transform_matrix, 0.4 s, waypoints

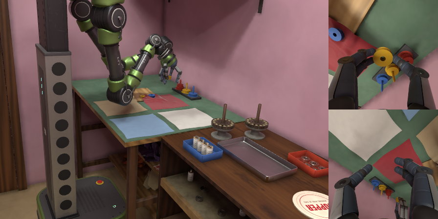R 485 -115 983, 20 2 -98, -77 62 -15, 49, tips 0 -34 145, 12 33 146, -12 33 146. L 652 199 917, -1 0 -100, 85 52 -1, 36, tips 0 27 145, 12 -25 146, -12 -26 147. Base. Camera -405 -1582 1445, 47 81 -35, 87 -48 6
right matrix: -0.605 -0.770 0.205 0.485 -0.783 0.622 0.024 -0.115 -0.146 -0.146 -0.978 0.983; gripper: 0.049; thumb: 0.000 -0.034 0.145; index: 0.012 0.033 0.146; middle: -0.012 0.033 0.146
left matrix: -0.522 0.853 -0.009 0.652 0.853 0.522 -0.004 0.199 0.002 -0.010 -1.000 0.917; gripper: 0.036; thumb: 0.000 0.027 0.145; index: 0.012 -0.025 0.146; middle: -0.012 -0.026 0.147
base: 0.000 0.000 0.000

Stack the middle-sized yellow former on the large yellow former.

right matrix: -0.605 -0.770 0.205 0.485 -0.783 0.622 0.024 -0.115 -0.146 -0.146 -0.979 0.983; gripper: 0.050; index: 0.012 0.033 0.147; middle: -0.012 0.033 0.147
left matrix: -0.496 0.868 0.001 0.760 0.868 0.496 -0.002 0.128 -0.002 0.000 -1.000 0.913; gripper: 0.021; thumb: 0.000 0.015 0.142; index: 0.012 -0.015 0.143; middle: -0.012 -0.015 0.144
